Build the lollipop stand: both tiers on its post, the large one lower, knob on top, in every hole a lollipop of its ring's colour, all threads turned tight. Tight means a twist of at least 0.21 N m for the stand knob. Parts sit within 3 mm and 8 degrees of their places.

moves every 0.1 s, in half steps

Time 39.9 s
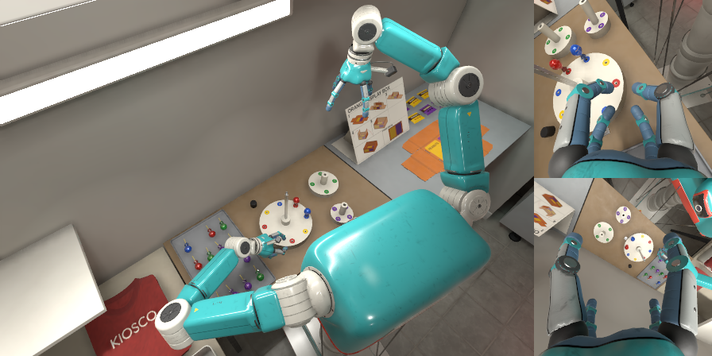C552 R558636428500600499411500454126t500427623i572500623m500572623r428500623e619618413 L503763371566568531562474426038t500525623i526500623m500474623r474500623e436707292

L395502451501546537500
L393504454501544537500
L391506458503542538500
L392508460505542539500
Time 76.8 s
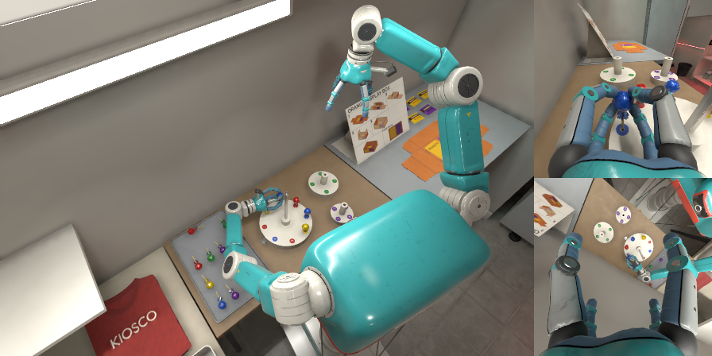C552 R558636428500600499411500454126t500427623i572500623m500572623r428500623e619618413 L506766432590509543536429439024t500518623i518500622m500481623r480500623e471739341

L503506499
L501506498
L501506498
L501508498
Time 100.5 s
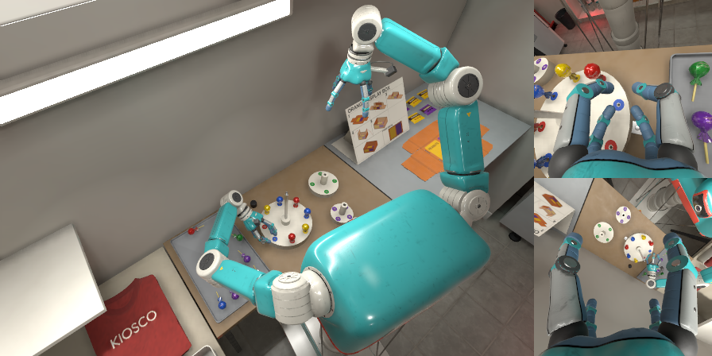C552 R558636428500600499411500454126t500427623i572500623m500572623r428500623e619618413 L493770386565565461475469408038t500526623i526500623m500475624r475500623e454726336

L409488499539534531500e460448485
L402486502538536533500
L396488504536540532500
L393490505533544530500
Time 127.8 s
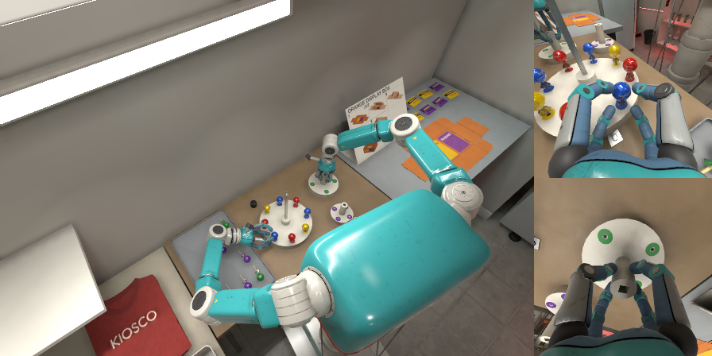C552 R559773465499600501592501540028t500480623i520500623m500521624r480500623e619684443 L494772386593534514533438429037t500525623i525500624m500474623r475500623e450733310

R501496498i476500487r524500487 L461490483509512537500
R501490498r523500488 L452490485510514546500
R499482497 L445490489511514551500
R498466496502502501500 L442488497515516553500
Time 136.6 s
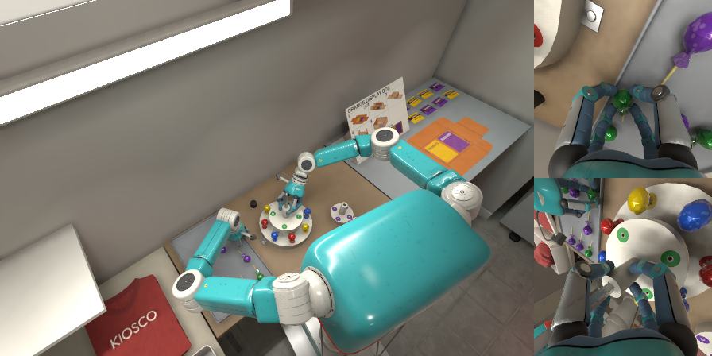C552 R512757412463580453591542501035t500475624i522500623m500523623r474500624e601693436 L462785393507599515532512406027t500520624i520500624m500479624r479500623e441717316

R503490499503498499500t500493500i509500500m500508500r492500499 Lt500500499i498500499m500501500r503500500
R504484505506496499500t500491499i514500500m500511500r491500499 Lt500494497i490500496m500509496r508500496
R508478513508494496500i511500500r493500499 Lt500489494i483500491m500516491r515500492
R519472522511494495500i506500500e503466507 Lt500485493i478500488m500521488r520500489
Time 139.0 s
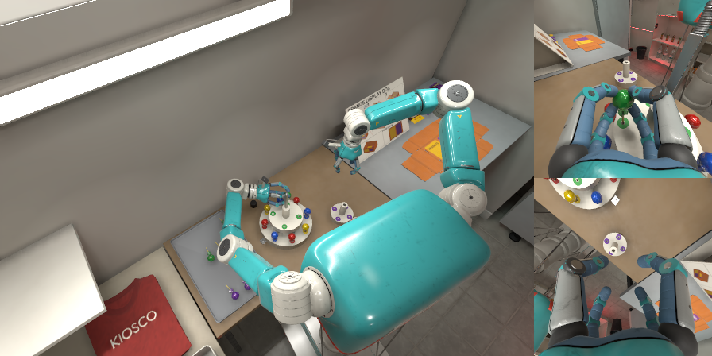C552 R568715431498600500581502559056t500465623i535500623m500534623r465500623e639647437 L513752423598522502517431429024t500519623i518500623m500481623r481500623e468728351

hold
L501498498500500500500
hold
hold
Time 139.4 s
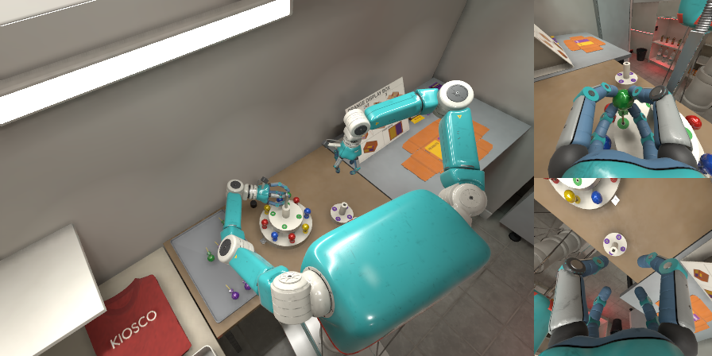C552 R568715431498600500581502559056t500465623i535500623m500534623r465500623e639647437 L513752423598521502516431430024t500519623i518500623m500481623r481500623e468728351

hold
hold
hold
L502496497
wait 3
L501500498
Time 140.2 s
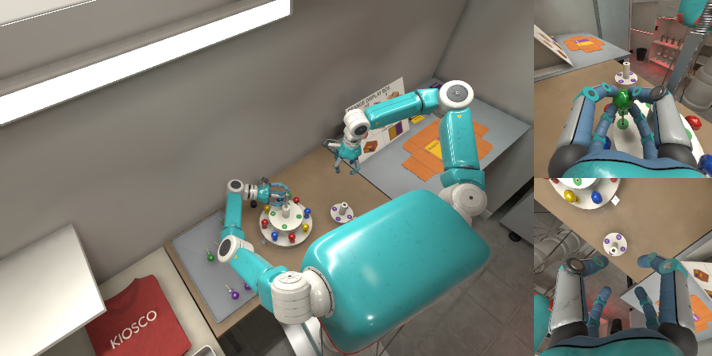C552 R568715431498600500581502559056t500465623i535500623m500534623r465500623e639647437 L513752423598521502516431430024t500519623i518500623m500481623r481500623e468728350

L501504498
L501506498498500499500
L499508497
L501508498
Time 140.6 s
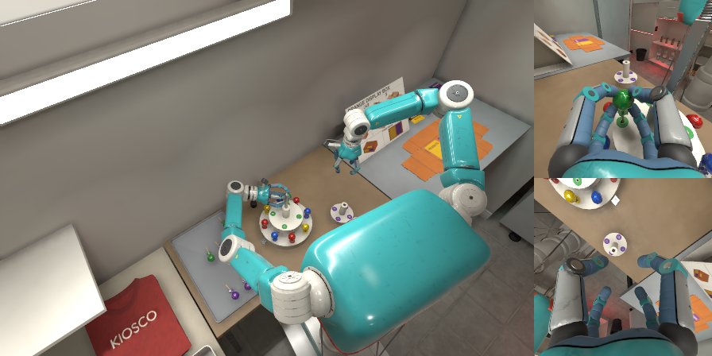C552 R568715431498600500581502559056t500465623i535500623m500534623r465500623e639647437 L513753422598520502516430430024t500519623i518500623m500481623r481500623e469729351

L501508498
L501508498
L501508498
L501508498t500488494i482501491m500517491r516501492
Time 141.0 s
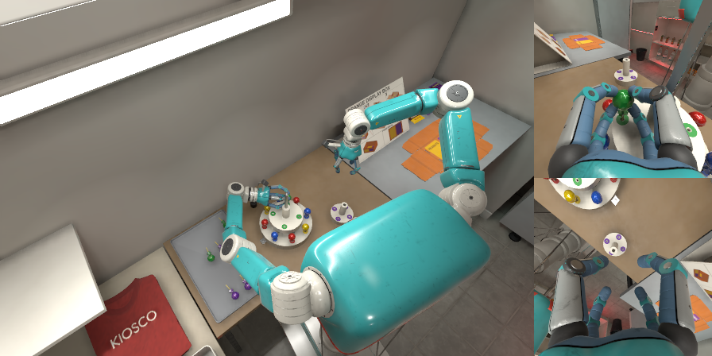C552 R568715431498600500581502559056t500465623i535500623m500534623r465500623e639647437 L513756423598520502516430430024t500519623i518500623m500481623r481500623e470729351

L501508498t500490495i485501493m500514493r513501494
L501506498i485501493r513501494
L501506498i485501493r513501494
L501506498i485501493r513501494
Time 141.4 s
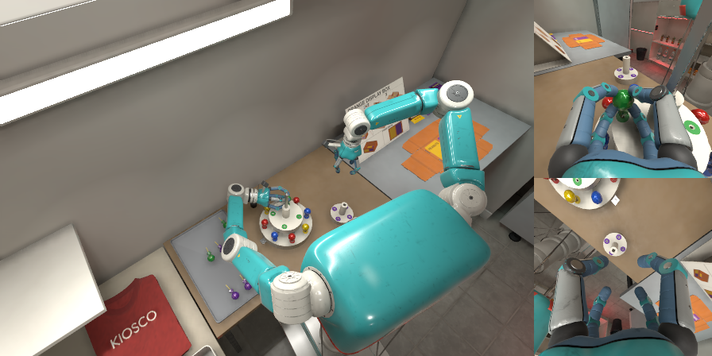C552 R568715431498600500581502559056t500465623i535500623m500534623r465500623e639647437 L513758423598520502516430430024t500519623i519500623m500481623r481500623e471729352

L502504497
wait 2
Lt500489495i484501492m500515493r514501493
Lt500488494i482501491m500517492r516501492
Lt500486494i480501490m500519491r518501491
L499498497t500493497i490501496m500510496r509501496
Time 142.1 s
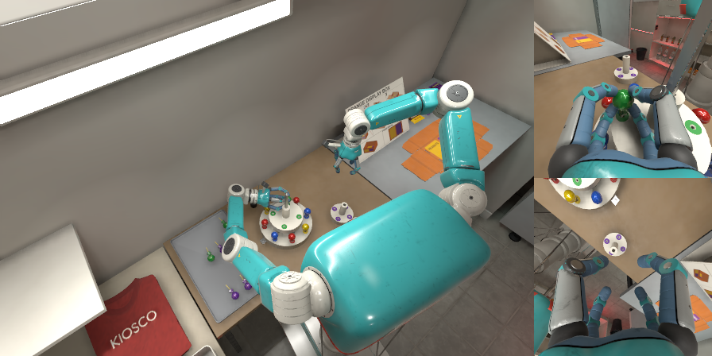C552 R568715431498600500581502559056t500465623i535500623m500534623r465500623e639647437 L513759422598520502516430430024t500519623i519500623m500481623r481500623e471730352

L498498499t500501500i500500501m500500501r500500501
L497496498t500502500i501500500m500498500r498500500
L497494498502502501500t500503500i502500500m500497500r497500500
L489492498502504504500t500503500i503500499m500496499r496500499
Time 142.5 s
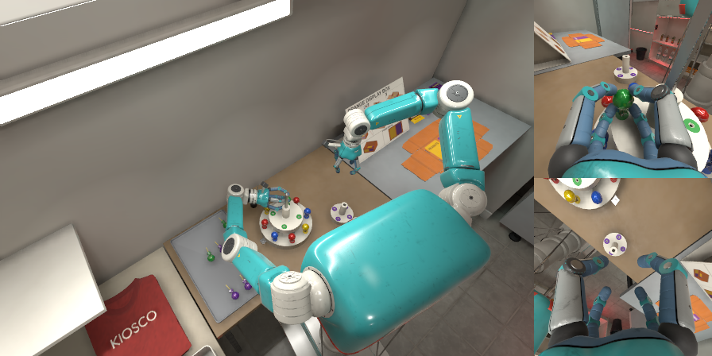C552 R568715431498600500581502559056t500465623i535500623m500534623r465500623e639647437 L512759422598520502516431430029t500521623i521500624m500479624r479500623e471729352

L482488498504506508500t500504500i506500499m500495499r495500500
L471484493508508513500m500496500r496500500
L462480484509514518500i504500500
L455480470514520526500i501500500e459468489
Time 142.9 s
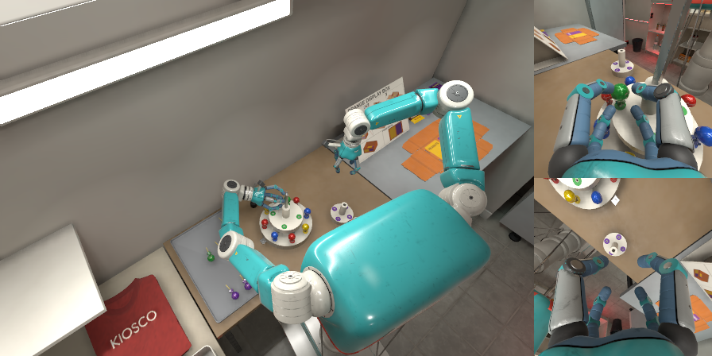C552 R568715431498600500581502559056t500465623i535500623m500534623r465500623e639647437 L507757421596528498517435426036t500525623i525500623m500475623r475500623e468725353

L453484449518526531500e445472470
L453492427521530536500
L457502403524532540500
L464510389522532542500
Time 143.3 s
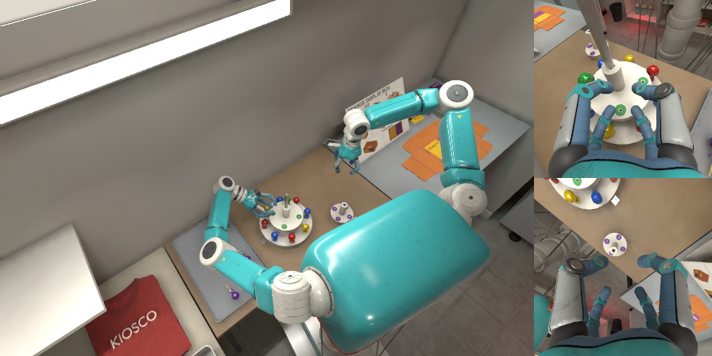C552 R568715431498600500581502559056t500465623i535500623m500534623r465500623e639647437 L495756405581556484515453413037t500525623i526500623m500475623r474500623e454721342

L471516382524532540500
L480518380523530537500
L484522378523530537500
L485524379525530538500
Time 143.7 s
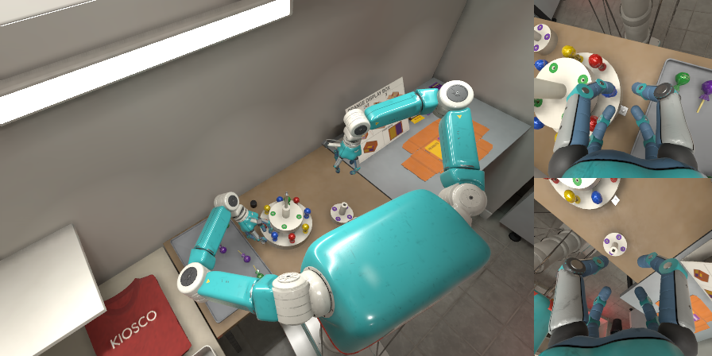C552 R568715431498600500581502559056t500465623i535500623m500534623r465500623e639647437 L489761379556580480506473404037t500525623i526500623m500475623r474500623e442718319

L487526380525530541500
L490526390526530544500
L493524406526530544500
L497518430524528540500
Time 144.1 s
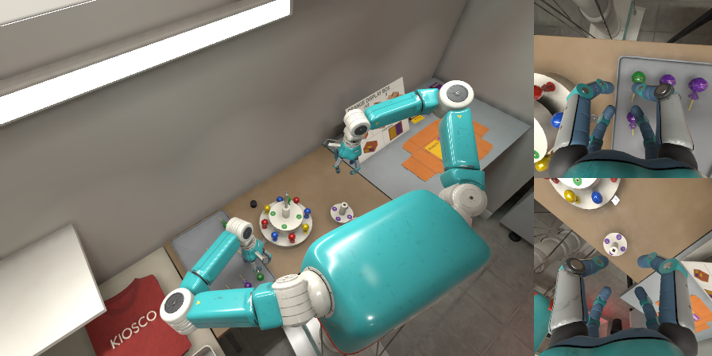C552 R568715431498600500581502559056t500465623i535500623m500534623r465500623e639647437 L486768356523597489490491401037t500525623i526500623m500475623r474500623e437711299

L501510460521524533500
L501506481515518527500
L500504493509512518500
L501502498505508511500
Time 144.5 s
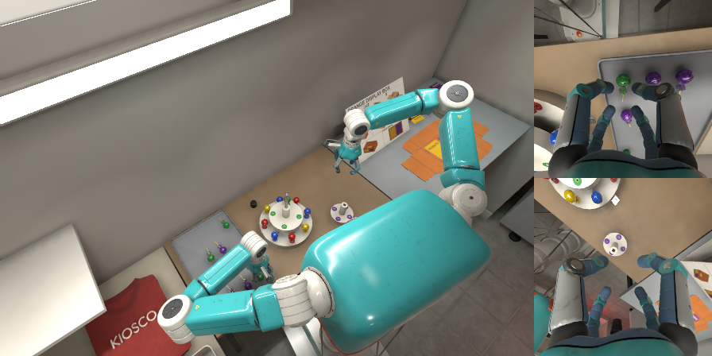C552 R568715431498600500581502559056t500465623i535500623m500534623r465500623e639647437 L485770350502600499477499403037t500525623i526500623m500475623r474500623e437711296

L501500498
L501498498502502501500
hold
hold
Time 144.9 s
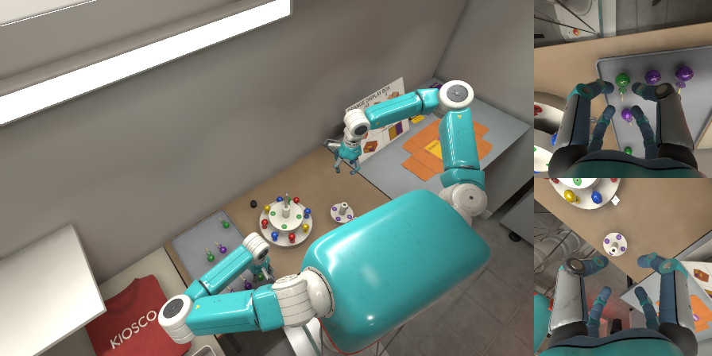C552 R568715431498600500581502559056t500465623i535500623m500534623r465500623e639647437 L485770350499600501474501403037t500525623i526500623m500475623r474500623e437711296

L500516500
L500534500
L501548498
L500552500500498500500
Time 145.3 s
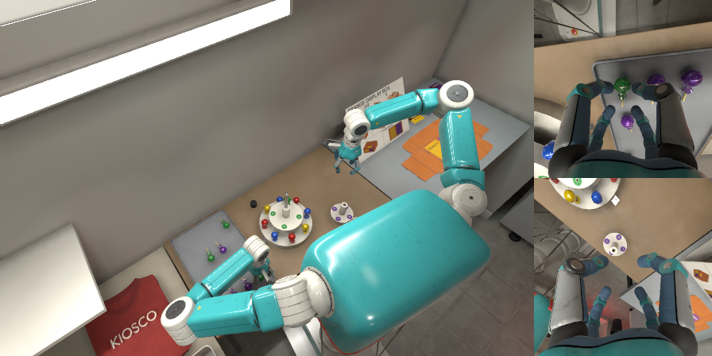C552 R568715431498600500581502559056t500465623i535500623m500534623r465500623e639647437 L485777350499600501474500403037t500525623i526500623m500475623r474500623e439715295

L501544498
L500530500
L501516498
L501506498
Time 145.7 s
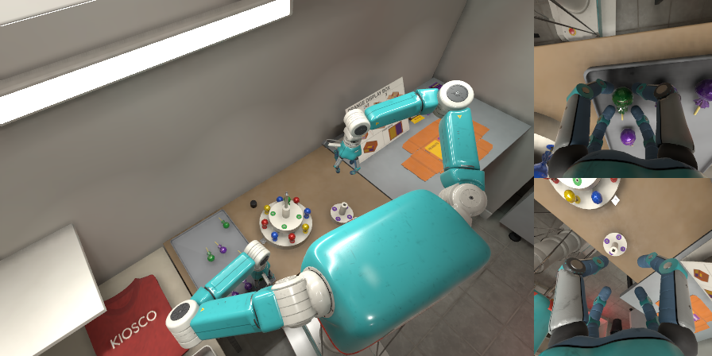C552 R568715431498600500581502559056t500465623i535500623m500534623r465500623e639647437 L485785350500600500475500403037t500525623i526500623m500475623r474500623e441719295

hold
L500498500
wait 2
Lt500495500i495500500m500504500r504500500
Lm500505500
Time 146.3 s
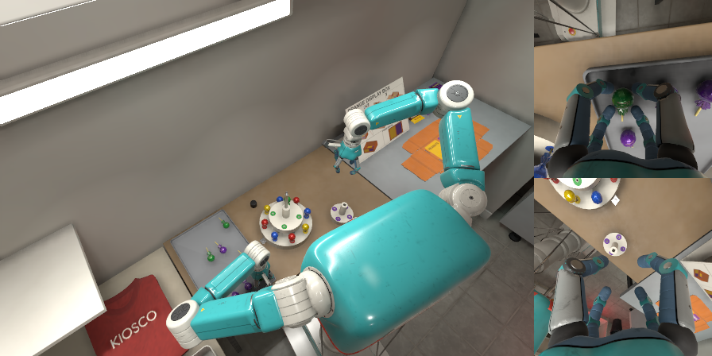C552 R568715431498600500581502559056t500465623i535500623m500534623r465500623e639647437 L485785350500600500475500403036t500525623i525500623m500475623r475500623e441719295

Lt500495500i495500500m500505500r505500500
Lt500495500i494500500m500506500r505500500
Lt500495500i494500500m500505500r505500500
Lt500500499i499500499m500501499r505500500
